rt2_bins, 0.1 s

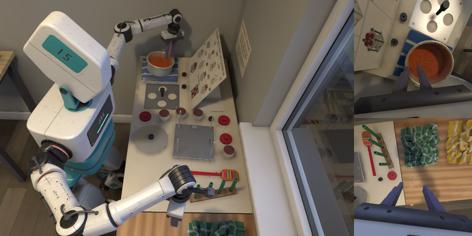R 520 -241 235, 0 0 -100, 0 -100 0, 68. L 224 722 100, -10 -9 -99, -71 -70 13, 28. Base. Camera 558 -571 1172, -12 61 -78, 97 25 5

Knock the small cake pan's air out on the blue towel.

0 128 128 128 128 128 128 119 128 128 128 128 128 128 163 128 128 128
